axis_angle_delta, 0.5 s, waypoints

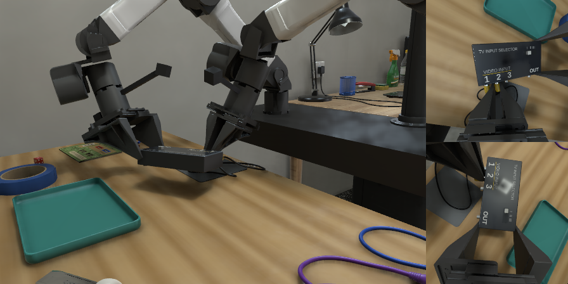R 450 -237 66, -9 45 -89, 86 49 16, 70. L 363 -167 60, 46 -10 -88, 40 -87 30, 10. Camera 686 341 243, -53 -81 -26, -83 56 -4

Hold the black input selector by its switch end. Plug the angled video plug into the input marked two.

right position: 0.1 0.0 -0.1; rotation: -0.45 -0.89 0.05 0.4; gripper: 5.9
left position: 0.0 0.1 -0.1; rotation: -0.86 -0.45 -0.23 9.3; gripper: 0.0
